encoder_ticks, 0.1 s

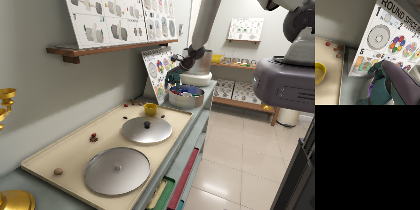R joints 25 53 -9 109 -27 -21 33, 508 -235 104, 4 8 -100, 87 -49 0, 49, tips 15 3 124, 15 90 126, 6 44 74, -10 40 66, -21 39 60. Torso joints 864. Base. Camera 199 620 400, 38 -84 -40, -90 -43 4
2328,2652,1950,3283,1737,1810,2421,49,15,3,124,15,90,126,6,44,74,-10,40,66,-21,39,60,864,0,0,2048

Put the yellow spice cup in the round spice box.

2062,2675,1813,3295,1958,1848,2378,49,15,4,124,15,91,126,6,44,74,-10,40,66,-21,39,60,864,0,0,2048
